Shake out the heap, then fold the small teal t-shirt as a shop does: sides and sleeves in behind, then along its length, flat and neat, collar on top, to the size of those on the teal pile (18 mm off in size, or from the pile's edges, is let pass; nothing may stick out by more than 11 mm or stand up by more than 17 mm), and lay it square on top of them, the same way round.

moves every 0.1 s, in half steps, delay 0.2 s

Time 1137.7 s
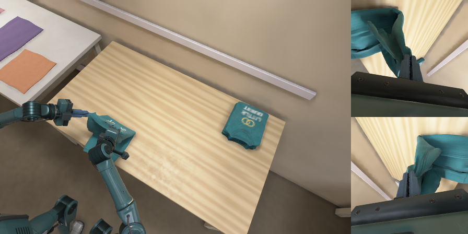C562 R443712341500570572465567435003e475701241 L406710362567566533535432565003e300699332

R487526472510498497500 L485526471508502494500
R487526472510498497500 L485526471508502494500
R487526472510498497500 L485526471508502494500
R486526474510498497500 L485524471508500494500
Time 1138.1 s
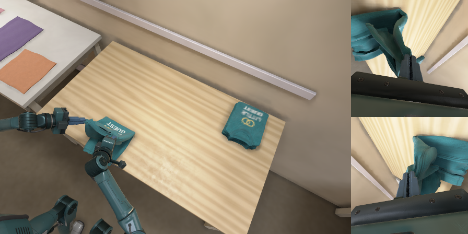C562 R439718333500564577468573440003e478707232 L402715355570561536532427560003e292704330

R487528476508498496500 L486526474508500496500
R487530476508498496500 L487532476506502496500e476514489
R489532477510498497500 L488534479506502494500e472516488
R488534479510498497500 L488532479508502494500
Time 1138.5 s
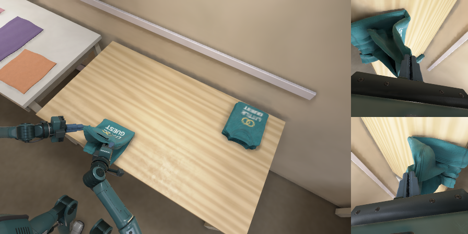C562 R436724328500559581470577444003e479712226 L399721349573557539530423556003e286708328

R488534479508500494500 L486534478508500494500
R490530481508500494500 L488530479508500494500
R494518487 L494518487
L499506496
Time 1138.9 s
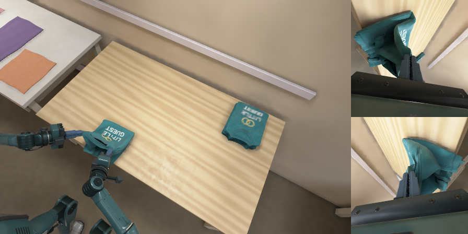C562 R433730323501554584473581449003e480717221 L396728344575551542527418551003e281713325

R500502500
hold
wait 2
R509480516495500502500e503478516 L507482515497500503500
R518462534490502505500e503464535 L517462531492498506500
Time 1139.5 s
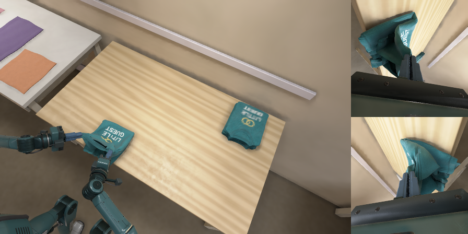C562 R433731322501553585473582449003e479718220 L396729344575551542527418551003e281713325

R521454542487502506500 L520454539488498509500
R520454539487502506500 L520454539488498509500
R518458534490502505500 L519460536492498506500
R517466531492502504500 L518466532492500504500
